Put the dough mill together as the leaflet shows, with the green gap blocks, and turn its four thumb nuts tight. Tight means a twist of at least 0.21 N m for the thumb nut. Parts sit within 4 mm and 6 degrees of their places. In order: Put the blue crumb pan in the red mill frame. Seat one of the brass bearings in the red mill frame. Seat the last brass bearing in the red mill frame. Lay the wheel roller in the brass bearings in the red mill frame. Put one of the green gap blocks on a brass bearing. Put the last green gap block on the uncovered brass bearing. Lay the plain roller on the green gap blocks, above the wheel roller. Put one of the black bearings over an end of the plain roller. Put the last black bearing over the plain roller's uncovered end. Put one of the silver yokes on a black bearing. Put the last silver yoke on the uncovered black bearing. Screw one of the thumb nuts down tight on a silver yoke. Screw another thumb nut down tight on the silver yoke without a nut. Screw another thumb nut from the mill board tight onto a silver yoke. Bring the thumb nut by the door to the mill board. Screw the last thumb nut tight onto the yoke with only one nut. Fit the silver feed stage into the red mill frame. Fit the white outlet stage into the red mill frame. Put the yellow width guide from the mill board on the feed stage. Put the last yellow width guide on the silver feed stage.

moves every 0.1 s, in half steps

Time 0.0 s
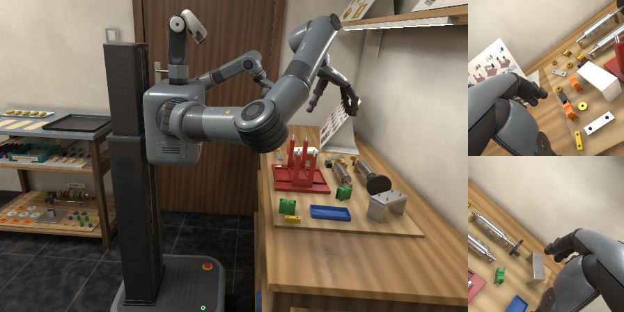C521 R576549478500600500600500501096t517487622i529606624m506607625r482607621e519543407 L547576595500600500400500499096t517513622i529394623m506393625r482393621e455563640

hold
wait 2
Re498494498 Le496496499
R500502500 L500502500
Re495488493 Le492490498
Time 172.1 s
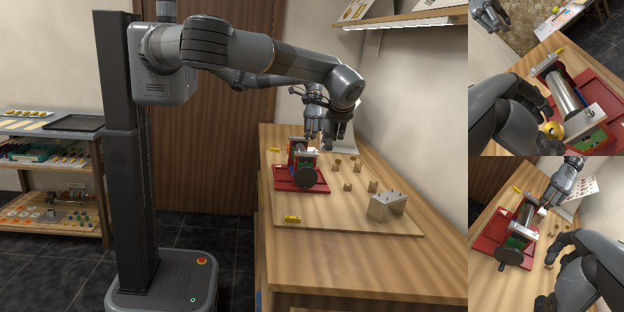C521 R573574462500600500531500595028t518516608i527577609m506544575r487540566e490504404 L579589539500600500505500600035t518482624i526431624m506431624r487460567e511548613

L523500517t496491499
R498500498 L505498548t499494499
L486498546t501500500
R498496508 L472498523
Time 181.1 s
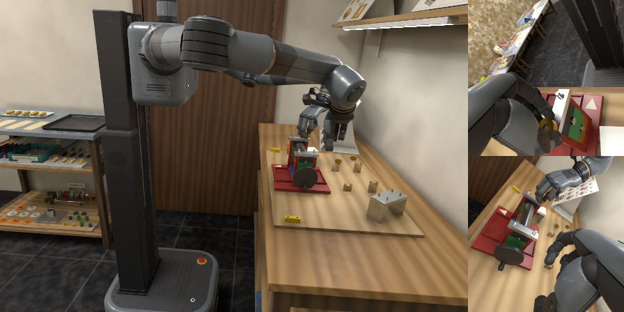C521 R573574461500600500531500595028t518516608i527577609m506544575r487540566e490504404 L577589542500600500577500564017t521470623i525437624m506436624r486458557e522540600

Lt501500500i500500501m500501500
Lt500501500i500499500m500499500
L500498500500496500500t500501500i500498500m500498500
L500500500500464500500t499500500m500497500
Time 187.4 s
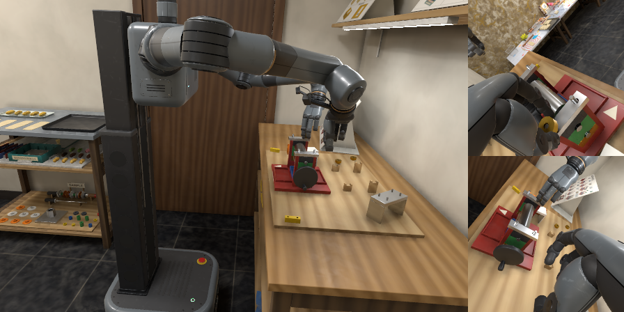C521 R573574461500600500531500595028t518516608i527577609m506544575r487540566e490504404 L577590542500600499541501591018t518470623i525435625m506436624r487459561e514545611

L498498500500548498500
L496498499502530500500t501470488m500514494r500499497
L496498501502512500500
L496498501
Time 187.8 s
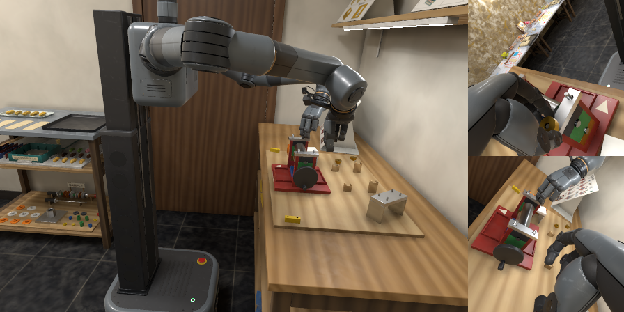C521 R573574461500600500531500595028t518516608i527577609m506544575r487540566e490504404 L577590542500600500557500582017t521470623i525435625m506438624r487458558e518542606

Lt497470487m500512494r500499499
L496498501500504500500
L496498501500516500500
L496498499500530500500
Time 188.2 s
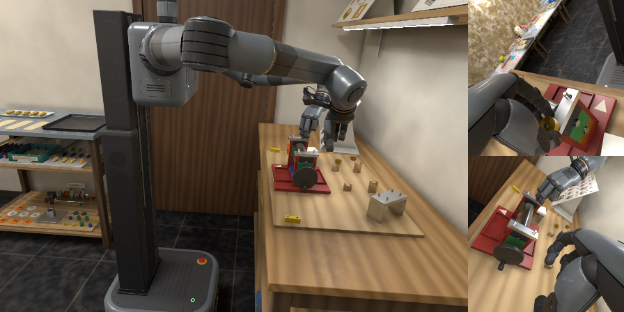C521 R573574461500600500531500595028t518516608i527577609m506544575r487540566e490504404 L577590542500600499563500578017t521470623i525435625m506437624r486457557e519542605

L496498499500538500500t496470488i499517494
L496498499502536500500
L496498501502524500500
Lt494470487
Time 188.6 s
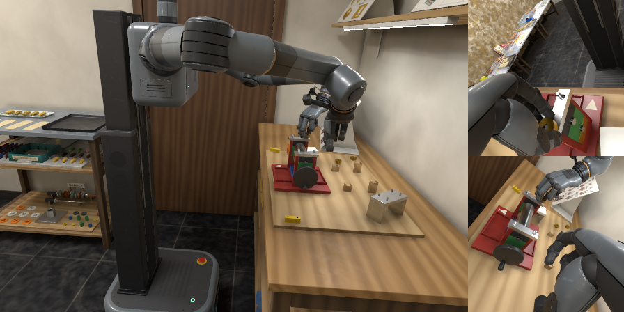C521 R573574461500600500531500595028t518516608i527577609m506544575r487540566e490504404 L576590543499600500577501564017t520470623i525437624m506436624r486457557e522540600

Li499514495m500514494
hold
L501498494500502498500t498478492i499509497m500512495
Lt499492498i500503499m500504499
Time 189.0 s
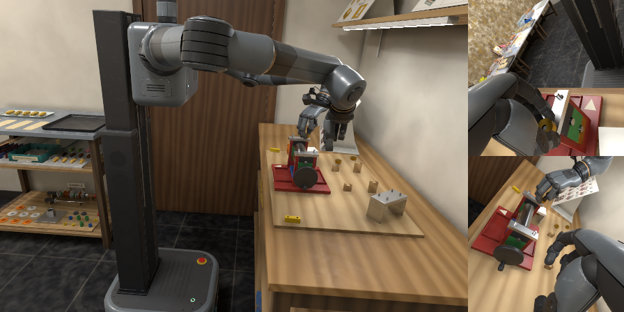C521 R573574461500600500531500595028t518516608i527577609m506544575r487540566e490504404 L576589543500600500577500563017t519470623i525438624m506435624r486457557e522540600

R498500498 Lt500501500i500499500m500499500
L501496494t500501500i500499500
L501492496t499501500i500499500m500498500
R502500500 L500480498t499501500i500498500m500498500
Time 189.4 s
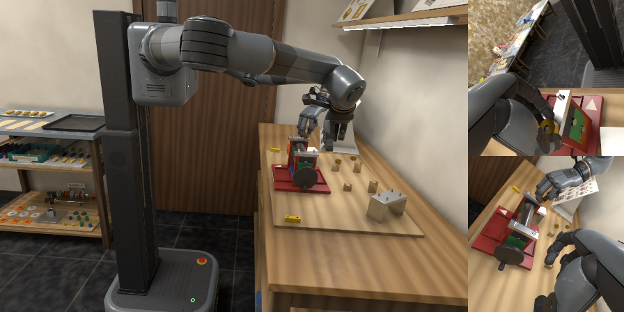C521 R573574461500600500531500595028t518516608i527577609m506544575r487540566e490504404 L576588542500600500578500563023t520474624i525435624m506433625r486457557e522540600

L500466500t498505499i501494500m500494500r500501501
L499454512500504500500t498511499i501487500m500489500r500501505e505472515
L498452528500508500500t498511500r500502506e506458526
L497474551500512500500r500502506e501462533
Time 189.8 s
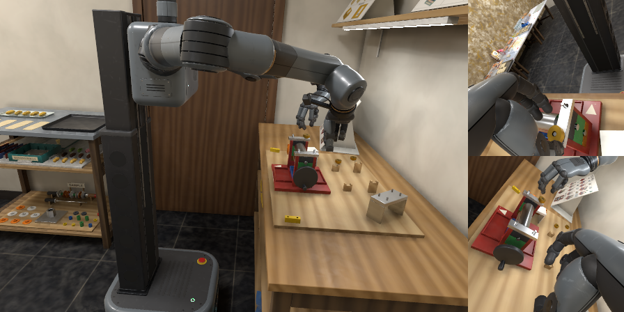C521 R573574461500600500531500595028t518516608i527577609m506544575r487540566e490504404 L576579546500600500580500560044t518483623i526423624m506423625r487459562e524534603

L494506570500518500500r500501505e494472538
L494530589500524500500e491472539
L494542601500528500500e488480536
L493552605500528500500r500500501e485492531
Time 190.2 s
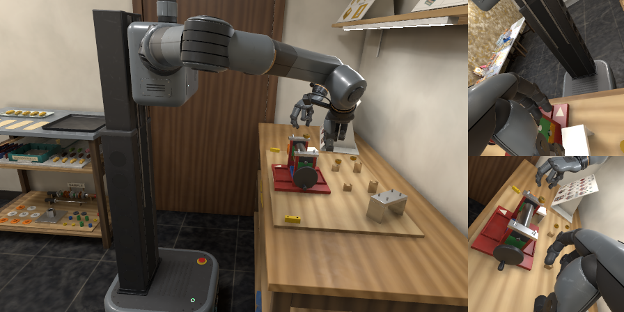C521 R573574461500600500531500595028t518516608i527577609m506544575r487540566e490504404 L575586566500600500590500544047t517485623i526422624m506422625r487460566e521529611

R498500500 L494564601500526500500e488494524
L496580583502522500500e494506507
L497594561502516500500e496528491
L497602532502510500500e501536476
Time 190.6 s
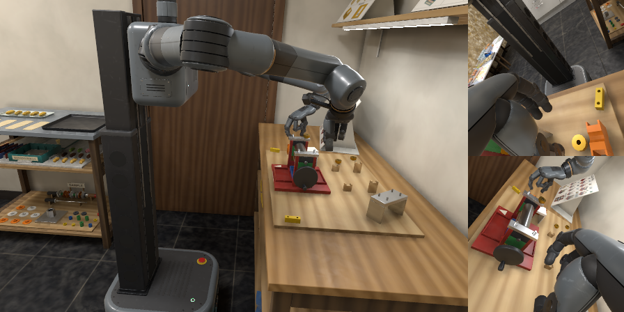C521 R573574461500600500531500595028t518516608i527577609m506544575r487540566e490504404 L574604582499600500595501530047t517485624i526422624m506422625r487460566e519531613

L499596514
L502572502500502498500
L500548500
L500524500
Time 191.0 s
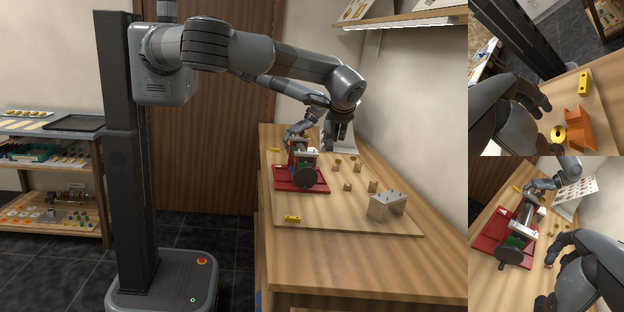C521 R573574461500600500531500595028t518516608i527577609m506544575r487540566e490504404 L574618583499600500596501529047t517485624i526422624m506422625r487460566e520537607

hold
hold
hold
L500512500t500497500i500502500m500503500
L502524500t500495500i500504500m500505500
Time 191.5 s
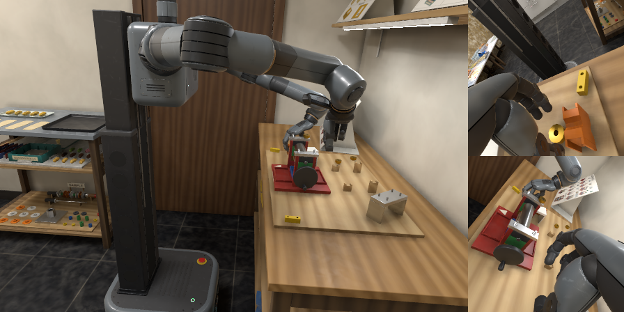C521 R573574461500600500531500595028t518516608i527577609m506544575r487540566e490504404 L574619583500600500596500529046t517485624i526422624m506422625r487460566e521538606

L502530500m500505500
L502528500t499496500i500504500m500505500
L500520500t499496500i500504500m500505500
L498512500t500496500i500504500m500505500
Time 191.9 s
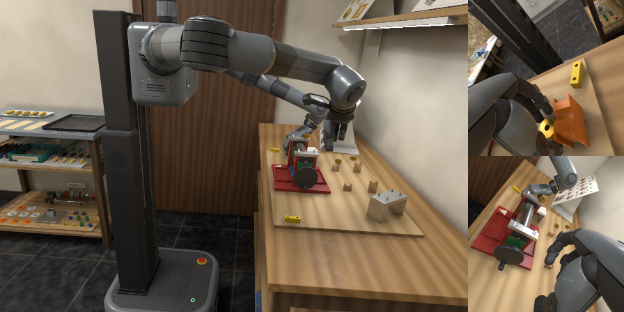C521 R573574461500600500531500595028t518516608i527577609m506544575r487540566e490504404 L574625583499600500596501529035t517480624i526427624m506429625r487460566e521541601

L500506500t500496500i500504500m500505500
Lt500496500i500503500m500505500
Lt500496500i500504500m500505500
Lt500496500m500505500
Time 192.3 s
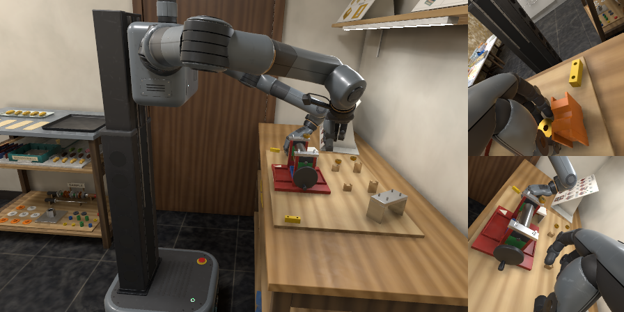C521 R573574461500600500531500595028t518516608i527577609m506544575r487540566e490504404 L574626583500600500596501529025t517475624i525432624m506435625r487460566e521541601

Lt500501500i500504501m500501500
Lt500501500
Li500505500m500500499
Li499507500
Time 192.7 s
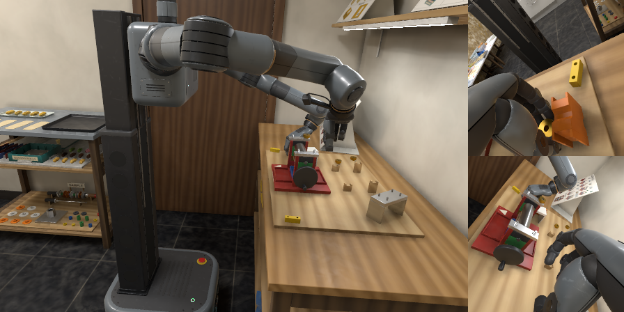C521 R573574461500600500531500595028t518516608i527577609m506544575r487540566e490504404 L574626583500600500596500529024t517476624i525435625m506435625r487460566e521541601

L500496500
L500488500t501492499i500503499m500503499
L498476500t502481495i500506497m500508497r500499498
L498460500500498500500t502481495r500500497
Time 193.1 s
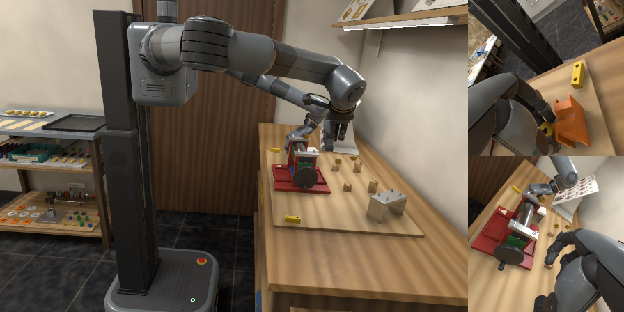C521 R573574461500600500531500595028t518516608i527577609m506544575r487540566e490504404 L575623583500600500596500529019t517473624i525440625m506436624r487460566e521540603

L495438493500492500500t501482495i500506498m500509497
L494424482500482500500t501481494i499508497m500511496r500500497
L489426467500466500500t501478493i499510497m500513495r500500497e484470552
L484434453500452502500t502475491i499511496m500515494
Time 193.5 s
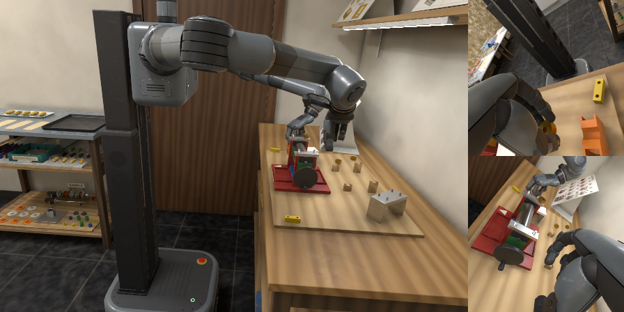C521 R573574461500600500531500595028t518516608i527577609m506544575r487540566e490504404 L573609579501600500591499542017t517472623i525440624m506435625r487460562e518535613

L484440445500444502500t503472490i499512495m500516493r500500497
L483442441498440502500t503471489i499512495m500517493
L483444439498440502500m500517492r500499497
L483442439498440502500
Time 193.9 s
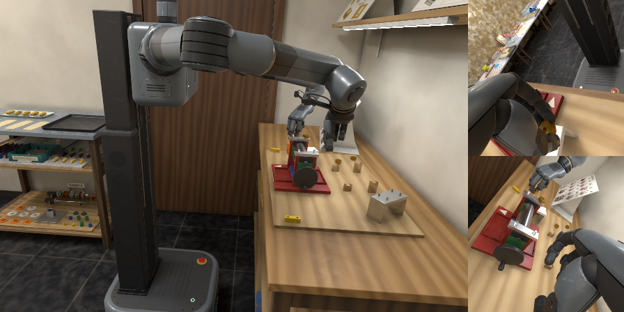C521 R573574461500600500531500595028t518516608i527577609m506544575r487540566e490504404 L570597567500600501565499576016t517471623i525441624m506436625r487459559e512531623

L481442438498440502500e470474540
L481444440498438502500r500499499
L483444441498438502500
L483446441498440502500
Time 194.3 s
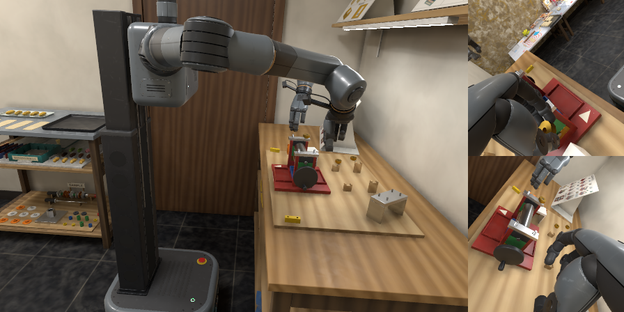C521 R573574461500600500531500595028t518516608i527577609m506544575r487540566e490505404 L566585554500600501526499597016t517471623i525441624m506436624r487458557e506526631

L486452446498448500500
L488466454498456500500
L491494467498468500500
L494520480498478500500
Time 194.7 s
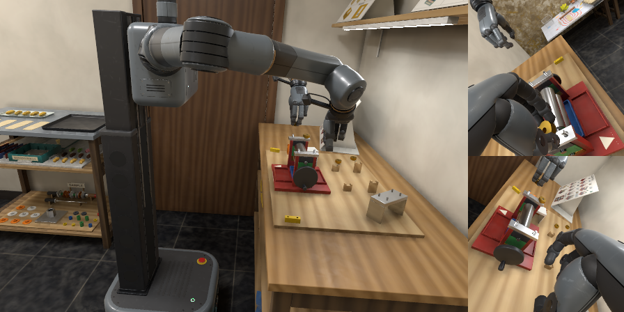C521 R573574461500600500531500595028t518516608i527577609m506544575r487540566e490504404 L563578544500600500493500600016t517471623i525441624m506436624r487458557e503522634

L498536491
L498536498500496500500
L500522500
hold
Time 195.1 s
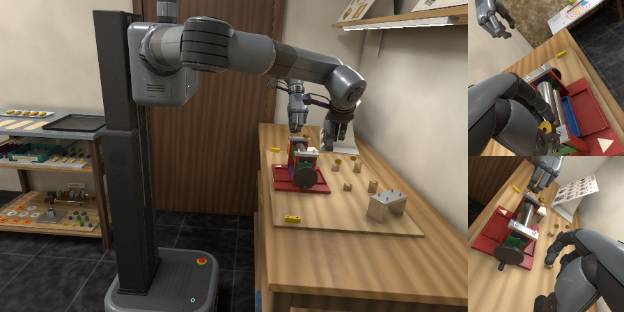C521 R573574461500600500531500595028t518516608i527577609m506544575r487540566e490504404 L563585543500600500488500599016t517471623i525441624m506436624r487458557e503525634

L500500500
L498500500
L498498500
L500482500
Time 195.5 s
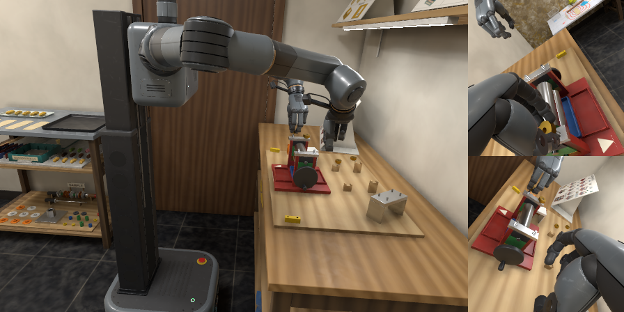C521 R573574461500600500531500595028t518516608i527577609m506544575r487540566e490504404 L562584543500600500488500599016t517471623i525441624m506436624r487458557e503525634

L502468502500502500500i499510496r500499499
L502466509500510500500
L504476517500520500500
L509500531500530500500
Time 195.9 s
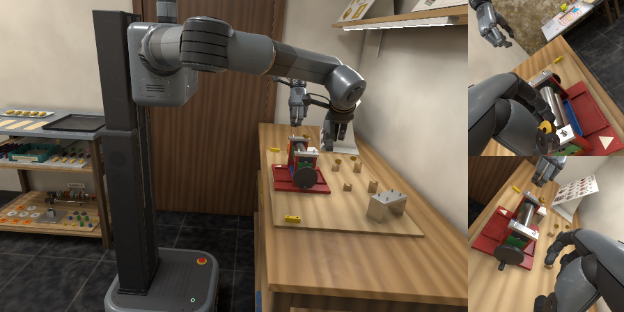C521 R573574461500600500531500595028t518516608i527577609m506544575r487540566e490504404 L563578546500600500498500600016t517471623i525441624m506436624r486457556e503523634

L513526542500540500500e510508490
L515542551500550500500e516514483
L516548557500556500500
L516548557500560500500
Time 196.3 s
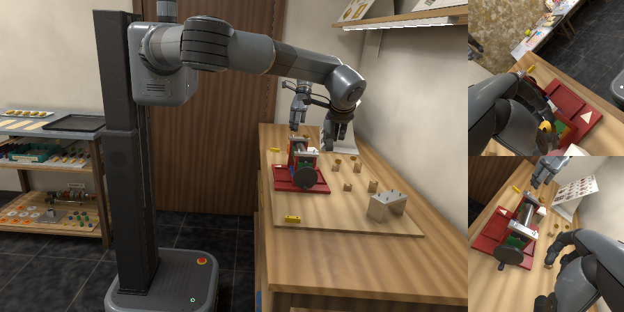C521 R573574461500600500531500595028t518516608i527577609m506544575r487540566e490504404 L566588557500600500535500594016t517471623i525441624m506436624r486457556e506526631

L517550559500560500500
L517550559502560498500
L517550559502560498500
L517550559502560498500t502471488m500518491
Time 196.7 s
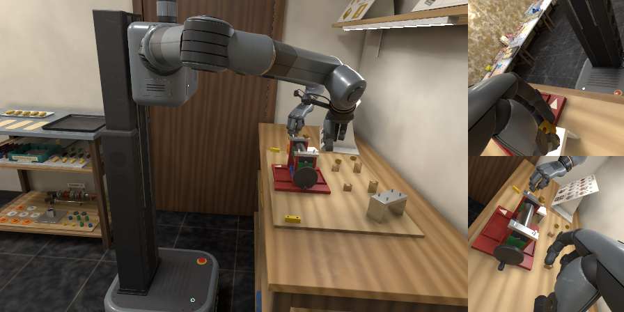C521 R573574461500600500531500595028t518516608i527577609m506544575r487540566e490504404 L570598569500600499572501569016t517471623i525441624m506436624r486457556e512531623

L518550557502558498500
L516550557502556498500e528508457
L515550551502552498500e526506457
L510556537502538498500
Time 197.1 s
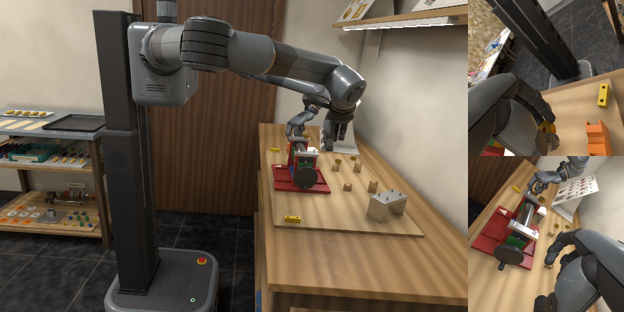C521 R573574461500600500531500595028t518516608i527577609m506544575r487540566e490504404 L573609580499600499593501536016t516471623i525441624m506435624r486457556e518534613

L507560522502524498500
L503554513
L501540504
L500522502
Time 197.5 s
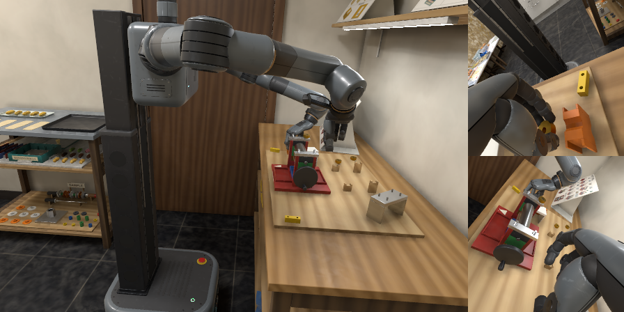C521 R573574461500600500531500595028t518516608i527577609m506544575r487540566e490504404 L574619583499600499596501529016t516471623i525441624m506435624r486457556e520538606

hold
hold
hold
L499502504495500497500
L499506506489500495500
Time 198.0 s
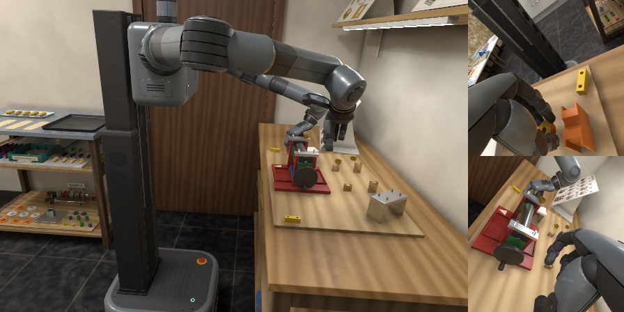C521 R573574461500600500531500595028t518516608i527577609m506544575r487540566e490504404 L574620583500600498596500530016t516471623i525441624m506435624r486457556e520539607

L498510508487500495500
L497516505489500495500
L497520503
L500518502498500500500
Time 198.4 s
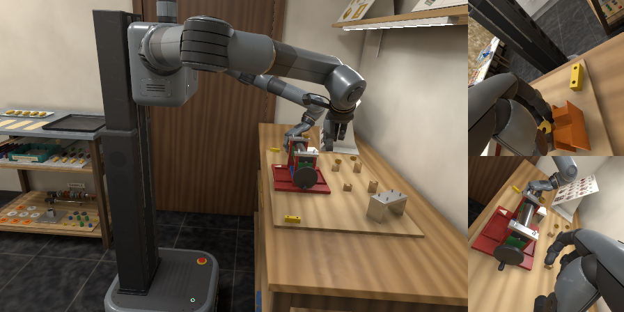C521 R573574461500600500531500595028t518516608i527577609m506544575r487540566e490504404 L574623584503600491596500529016t516471623i525441624m506435624r486457556e518540609

L500512500t503472489i499509497m500519490
hold
hold
hold
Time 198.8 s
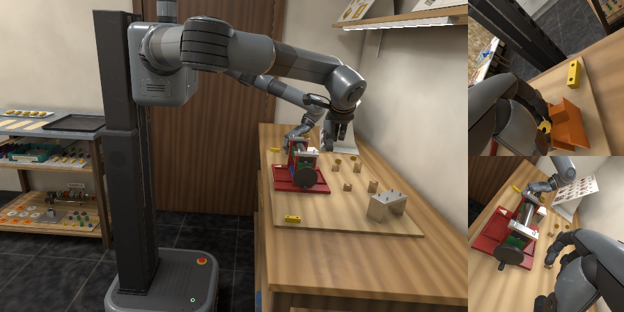C521 R573574461500600500531500595028t518516608i527577609m506544575r487540566e490504404 L574625584503600491596500530016t516471623i525441624m506436624r486457556e518541607

L500498500t501485496i500505499m500510496
Lt499500500i500501500m500501500
L500496500t500501500i500499500m500499500
L500492500t500501500i500498500m500499500
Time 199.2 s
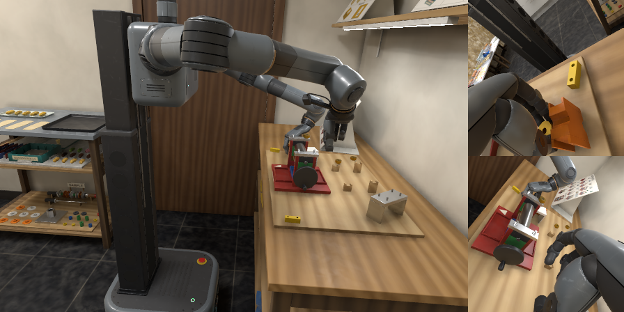C521 R573574461500600500531500595028t518516608i527577609m506544575r487540566e490504404 L574624584503600491596500530020t516474623i525440624m506434625r486457556e518541608

L500478502t501501500i500497500m500498500
L497464503t500502500i500497500m500498500
L497456505t501508500i501489500m500491500r500501504
L497460503t500511500i501485500m500487500r500503506
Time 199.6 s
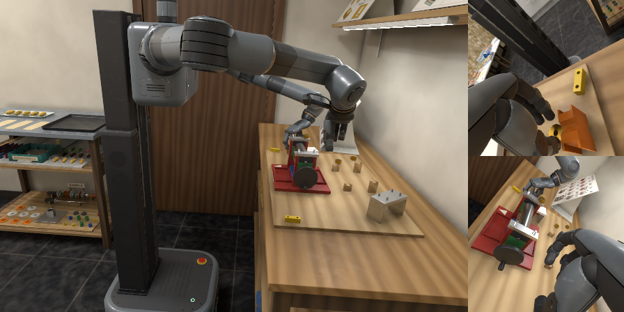C521 R573574461500600500531500595028t518516608i527577609m506544575r487540566e490504404 L573618585503600491596500530027t516476623i525435624m506430625r486457557e517538612

L500476502i501487500m500491500r500502507
Lt500505500r500501506
Lr500500504
Li500499500r500500503
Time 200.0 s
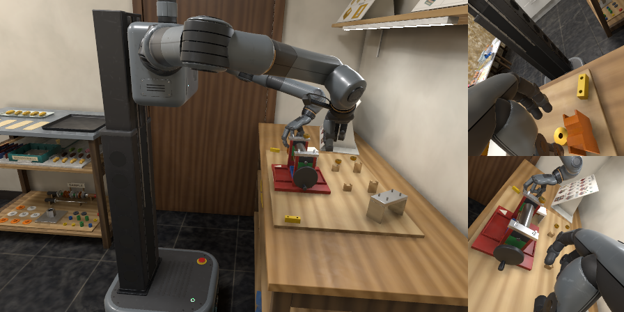C521 R573574461500600500531500595028t518516608i527577609m506544575r487540566e490504404 L573615585503600491595500530047t516485623i526422624m506421625r487460565e517537614

L500498500
L501496496504500501500
L502496492507500504500e513492487
L505504489511502505500
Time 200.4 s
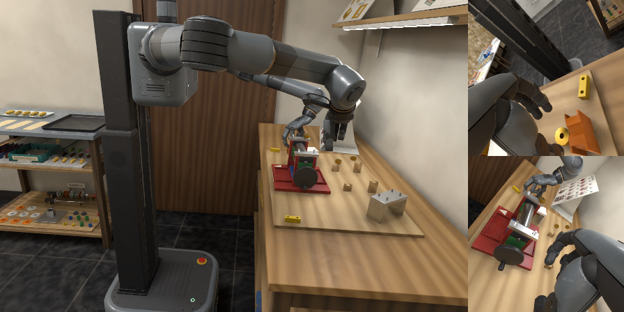C521 R573574461500600500531500595028t518516608i527577609m506544575r487540566e490504404 L574614584502600493596500530047t516485623i526422624m506421625r487460566e518536612

L505512489513500505500
L502520490510500502500
L501522496
hold
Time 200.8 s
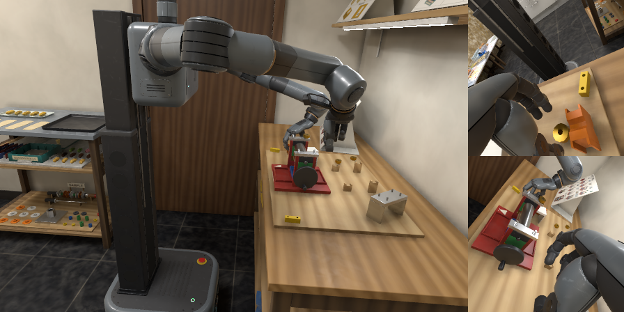C521 R573574461500600500531500595028t518516608i527577609m506544575r487540566e490504404 L574618582500600500596500529047t516485623i526422624m506421625r487460566e520538607

L500506502
hold
L498500500
hold
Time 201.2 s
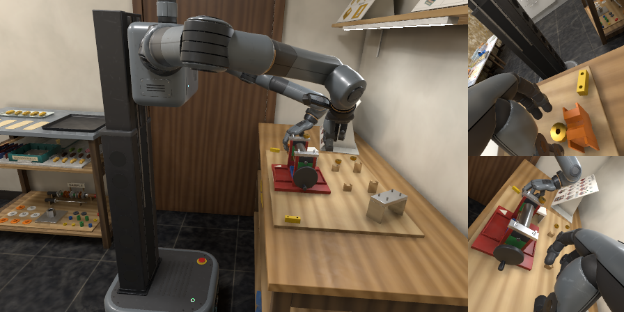C521 R573574461500600500531500595028t518516608i527577609m506544575r487540566e490504404 L574619583500600500596500529047t516485623i526422624m506421625r487460566e520538607

hold
L501510504t500497500i500502500m500503500
L500522508t500495500i500505500m500505500
L501528506t500495500m500505500
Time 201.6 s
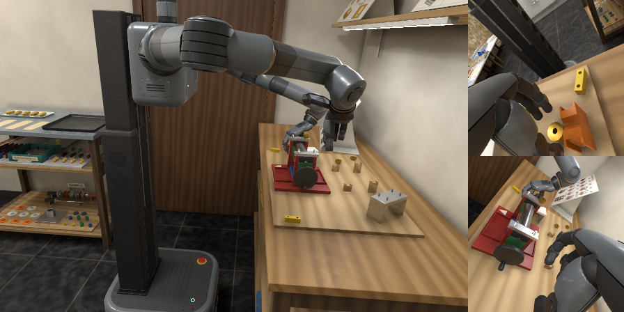C521 R573574461500600500531500595028t518516608i527577609m506544575r487540566e490504404 L574621583500600500596500529043t516483623i526424624m506424625r487460566e520539606

L501526504t500496500i500504500m500505500
L500520500t500496500i500504500m500505500
L500512500t500496500i500504500m500505500
L500506500t500496500i500504500m500505500
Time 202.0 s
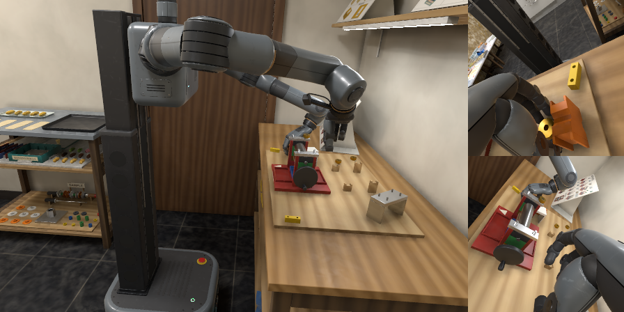C521 R573574461500600500531500595028t518516608i527577609m506544575r487540566e490504404 L574625584500600500596500529032t517478623i526429624m506430625r487460566e521541603

Lt500496500i500504500m500505500
Lt500496500i500504500m500501500
Lt500496500i500504500
Lt500496500i500504500
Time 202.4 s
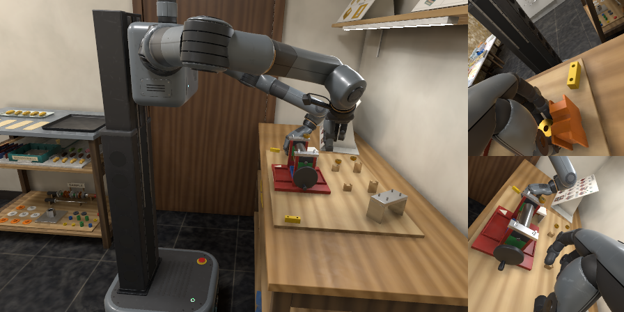C521 R573574461500600500531500595028t518516608i527577609m506544575r487540566e490504404 L574626584500600500596500529024t517474624i525434624m506433625r487460566e521541602

Lt500499500i500504500
Li500501500m500501500
Lt501490498i500504499m500506498r500500499
L500494500t502481495i499508498m500509497r500500497
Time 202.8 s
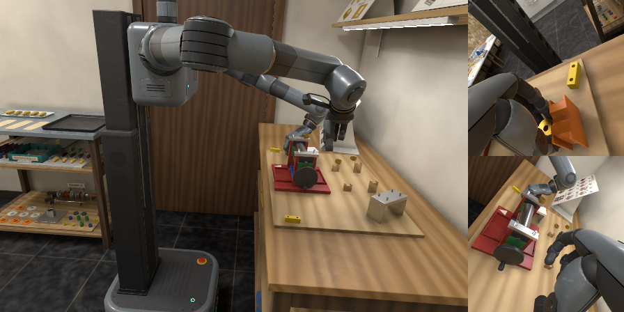C521 R573574461500600500531500595028t518516608i527577609m506544575r487540566e490504404 L574626584500600500596500529021t517472624i525436625m506434625r487459566e521541602

L500488500t503477493i499510497m500511496
L500476500t502479493r500500497
L498460498500498500500t502479493i499512496m500513495r500500497
L495438493500492500500
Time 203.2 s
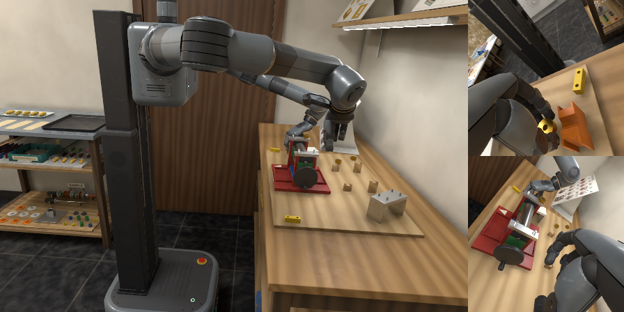C521 R573574461500600500531500595028t518516608i527577609m506544575r487540566e490504404 L574619583500600500595500530018t517470623i525437624m506434625r487459562e520539606

L492426482500484502500r500500497e490468545
L489428467500468502500t502477492r500500497
L486436452500454502500t502474490i499513495m500514494
L484442443500444502500t503471489i499514495m500516494r500499498
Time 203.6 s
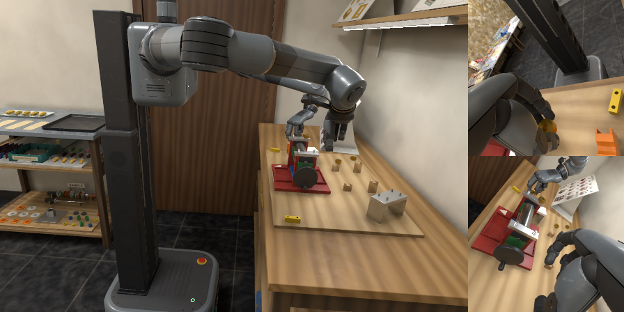C521 R573574461500600500531500595028t518516608i527577609m506544575r487540566e490504404 L572604576500600501584499554018t516470623i525438624m506434624r487459559e517533616

L483444439498440502500t503470488i499515495m500517493r500499498
L483444439498440502500t504470488
L483442439498440502500i499514495r500499499e470476542
L483444437498438502500
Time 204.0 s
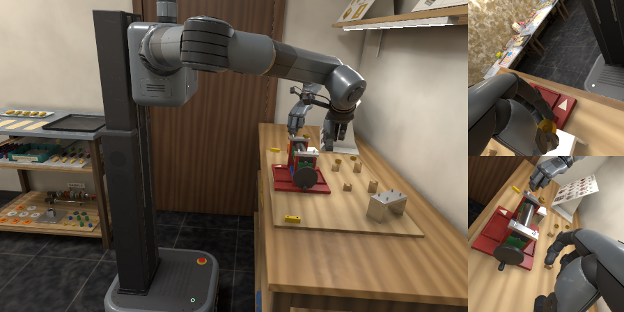C521 R573574461500600500531500595028t518516608i527577609m506544575r487540566e490504404 L568592563500600501553499585017t516470623i525438624m506434625r487458557e510529625

L482444436498438502500
L481444438498438502500
L483446439498440500500
L486452446498448500500
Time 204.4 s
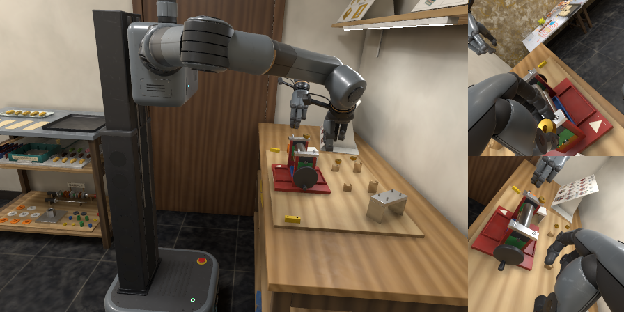C521 R573574461500600500531500595028t518516608i527577609m506544575r487540566e490504404 L564581550500600501511499599017t516470623i525438624m506434625r487458557e505524632

L488464454498456500500
L491494465498466500500
L495522476498478500500
L498536491500488500500
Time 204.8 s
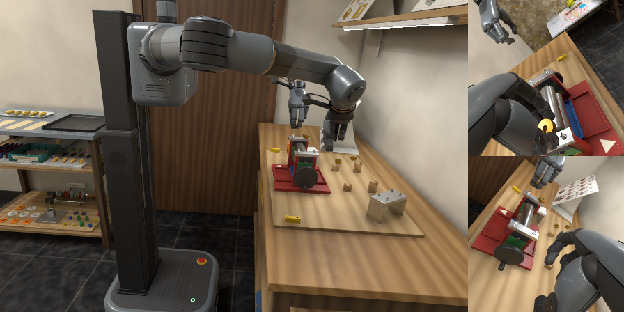C521 R573574461500600500531500595028t518516608i527577609m506544575r487540566e490504404 L563581543500600500489500599017t516470623i525438624m506434625r487458557e503523634

L498534498500496500500t504473489i499512495m500515493r500499499
L500522500t503479493i499509497m500512495
hold
hold
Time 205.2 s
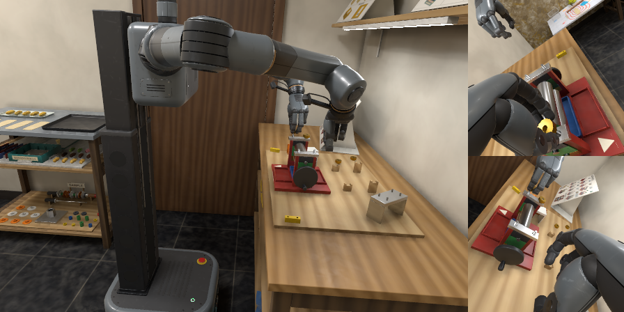C521 R573574461500600500531500595028t518516608i527577609m506544575r487540566e490504404 L563585543500600500488500599018t516470623i525438624m506434625r486457556e503525634

L498500500
hold
L500502502498500498500
L500502502499500496500
L500506500
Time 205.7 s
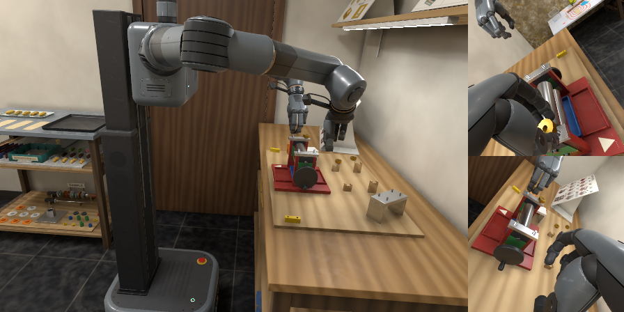C521 R573574461500600500531500595028t518516608i527577609m506544575r487540566e490504404 L563585543502600499488501599018t516470623i525438624m506434625r486457556e502525634

L500510500500500498500
L500512500
L500512500
L500518500t503475491i499511496m500514494
